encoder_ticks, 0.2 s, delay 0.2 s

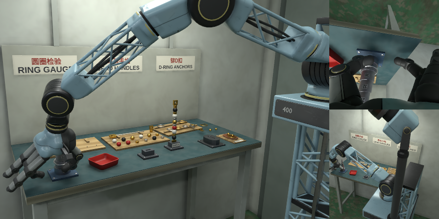R joints 6 66 -21 68 0 39 -24, 881 -341 852, 6 -35 -93, 98 18 0, 50, tips 0 -38 160, 30 125 157, 0 36 162, -30 122 159. Torso joints 563. Base. Camera 974 553 1257, -47 -86 -22, -88 48 3
2113,2795,1808,2821,2050,2495,1780,50,0,-38,160,30,125,157,0,36,162,-30,122,159,563,0,0,2048

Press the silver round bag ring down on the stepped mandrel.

2118,2799,1809,2810,2050,2500,1777,51,0,-38,160,30,124,157,0,36,162,-30,126,156,563,0,0,2048
